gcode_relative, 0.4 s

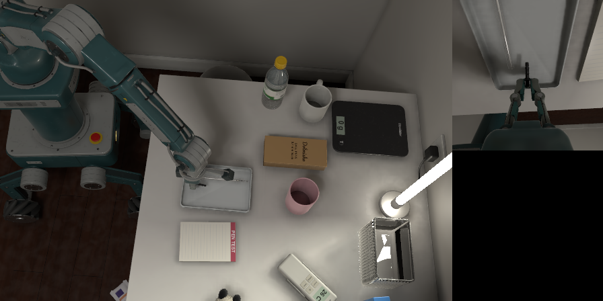R 488 -359 40, -2 -1 -100, -13 -99 1, 9. Base. Camera 526 -779 1239, 4 39 -92, 100 -4 3

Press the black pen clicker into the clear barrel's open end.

G91 G1 X-11.0 Y27.1 Z-7.7 A0.5 B4.6 C0.4 S0.0
